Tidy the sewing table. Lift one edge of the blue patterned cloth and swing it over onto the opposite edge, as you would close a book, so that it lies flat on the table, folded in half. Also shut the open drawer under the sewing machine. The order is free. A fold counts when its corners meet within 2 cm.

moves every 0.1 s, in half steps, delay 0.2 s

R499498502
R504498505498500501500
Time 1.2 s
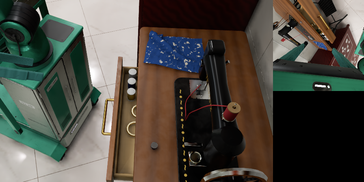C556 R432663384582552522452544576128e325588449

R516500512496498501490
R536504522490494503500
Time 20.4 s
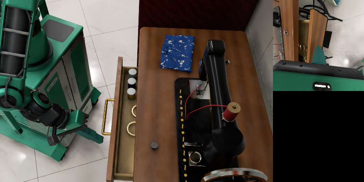C556 R479732355562578497422562504000e441590396

R513502500
hold
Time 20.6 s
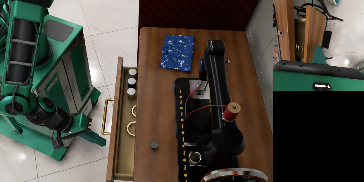C556 R481734355562578497422562504000e443592395

R498496501
hold
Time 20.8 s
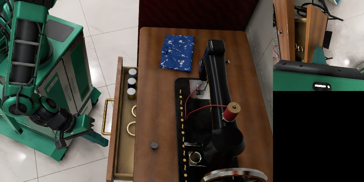C556 R482734355562578497422562504000e443592395

hold
hold
hold
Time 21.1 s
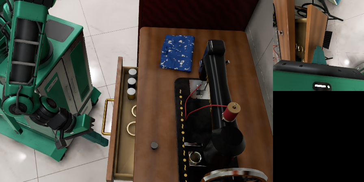C556 R482734355562578497422562504000e443592395

R498498499
hold
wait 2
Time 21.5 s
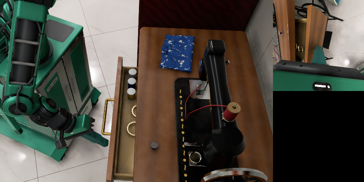C556 R482734355562578497422562504000e443592395

R506498500
R517498501499498498500
R529498499499498496500
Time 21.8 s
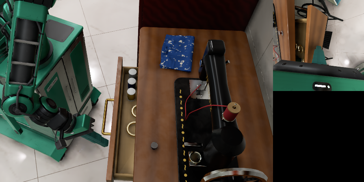C556 R482734354562578497422562504000e443592395

R539498498500500494500
R552500499500500492500
